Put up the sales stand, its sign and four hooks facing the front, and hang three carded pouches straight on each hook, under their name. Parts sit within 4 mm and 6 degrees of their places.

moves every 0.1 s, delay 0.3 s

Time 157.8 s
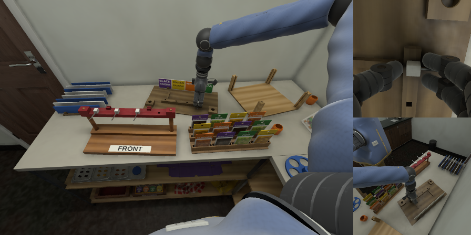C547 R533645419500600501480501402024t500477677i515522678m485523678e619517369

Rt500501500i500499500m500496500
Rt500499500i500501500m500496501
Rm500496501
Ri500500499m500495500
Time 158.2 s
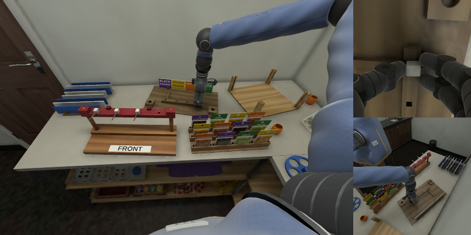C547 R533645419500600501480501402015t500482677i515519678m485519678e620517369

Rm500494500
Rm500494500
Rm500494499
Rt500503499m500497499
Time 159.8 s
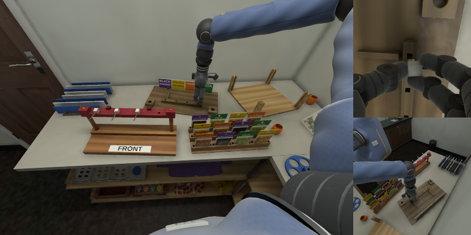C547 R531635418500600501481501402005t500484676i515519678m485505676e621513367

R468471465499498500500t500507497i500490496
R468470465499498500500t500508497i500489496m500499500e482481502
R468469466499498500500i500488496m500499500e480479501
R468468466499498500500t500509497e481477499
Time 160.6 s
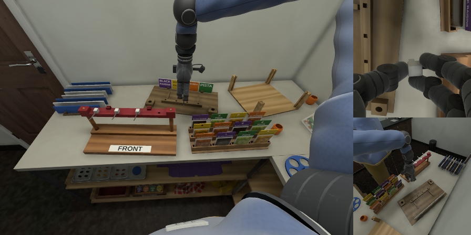C547 R506610391500600502487502401005t500485676i515519678m485506677e608495367

R467484468499498500500e474488502
R469492472499498500500e474493505
R473503476499497500500e476499508
R477512480499497500500t500507497i500488495m500501501e478505510
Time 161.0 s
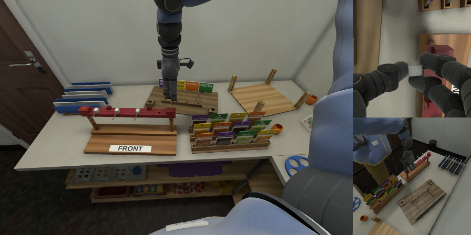C547 R492598377500600502491502400005t500485676i515519678m485506677e595481365

R486516488500498501500t500506498i500489496m500503502e487510509
R495516495500499501500m500503501
R500509498
Rm500501500
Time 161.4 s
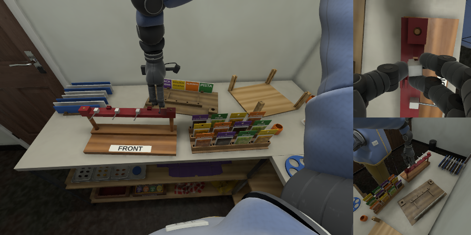C547 R480599367500600501495501400005t500485676i515519678m485506677e583479368

hold
hold
R499500499499501500500
R499501500498502500500
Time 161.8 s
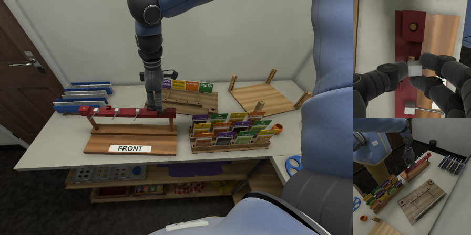C547 R479604365500600501496501400006t500484676i515519678m485508677e581482369

R499500500498503500500
R500500500498503499500
R500500499498503499500
R499500499498503500500
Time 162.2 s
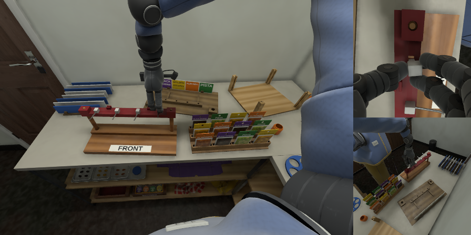C547 R479604366500600499495499400006t500484676i515519678m485508677e582483370

R499500500498502500500
R499501500498502500500
R499502499498503500500
R499503499
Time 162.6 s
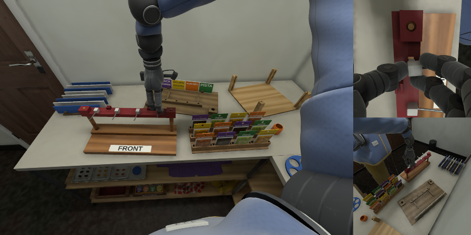C547 R479604366500600496490496401006t500484676i515519678m485508677e582484370

R500505499
R500507499
R499509498
R499510498
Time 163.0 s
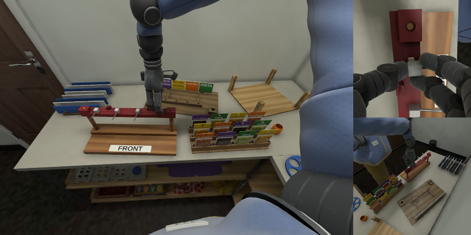C547 R479606366500600493487493401006t500484676i515519678m485507677e582486371

R500507499
R500502499500501500500
Rt500507497i500488495e500500500
Rt500508497i500487495m500499500
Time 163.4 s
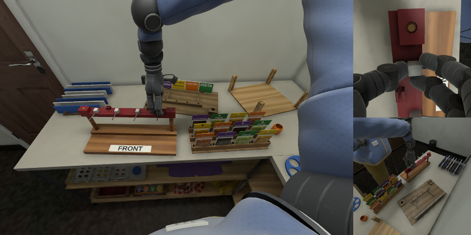C547 R479610366500600493487493401006t500485676i515519678m485508677e581488373

Rt500509496i500486494
hold
hold
Rt500505499i500492498
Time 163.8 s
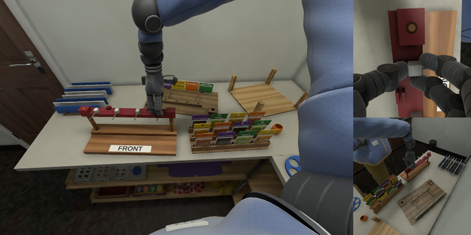C547 R479610367500600494486494401006t500485676i515519678m485508677e581488373

Rt500501500i500499500
Rt500498500i500501500m500502500
Rt500497500i500502500m500503500
Rt500496500i500503500m500505500
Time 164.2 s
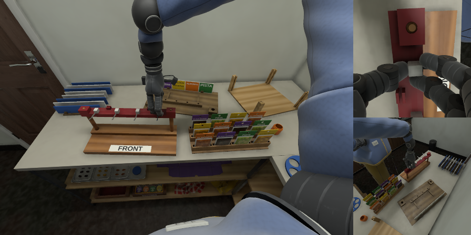C547 R479610367500600494486494401006t500485676i515519678m485507678e581488373

Rt500491501i500507500m500512500
Rt500486502i500511500m500517500
Rt500484502i500511500m500521500
Rt500485502i500510500m500518500
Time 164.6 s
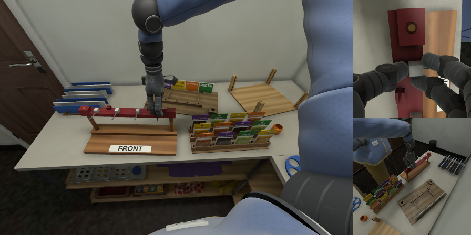C547 R479610367500600494486494401010t500484675i515522678m485510677e581488373

Rt500487502i500502500m500505501
R500497499t500490502i500495500m500498501
R500488499t500492502i500493500m500494501
R500479502t500504500i500494500m500496500
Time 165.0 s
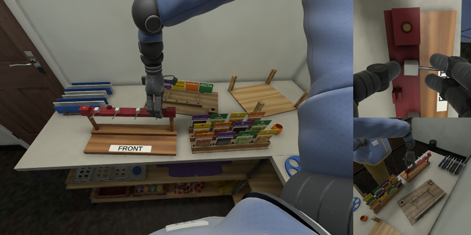C547 R479610366500600494486494401038t500472675i515534678m485531677e581488373

R502477507t500508500
R506481516501500499500
R511488530502501499500t500505500i500499500
R514494541e514501497
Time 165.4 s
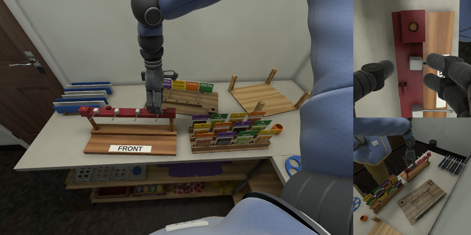C547 R479605367500600493486493401039t500466677i515527678m485527678e583486371

R516500546501501500500e513504499
R516504548502501500500e510507501
R516508548e507510503
R516511548503501500500e504512505
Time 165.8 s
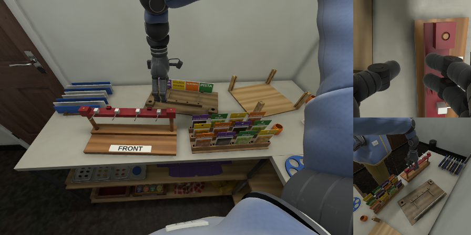C547 R485601382500600495485495401031t500472677i515526678m485526678e587484369

R516512548e503512506
R516514547e500513507
R516515546502501499500e498513507
R516514546e496513507
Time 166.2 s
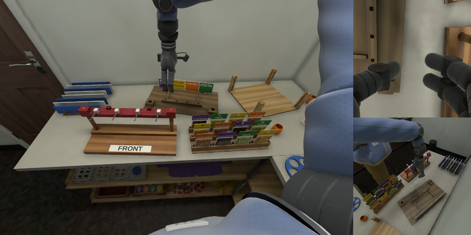C547 R493605404500600496483496401031t500473677i515526678m485526678e591488370

R516513547503500500500e497513507
R516513547503500500500e494513508
R517513547
R517514546502501499500
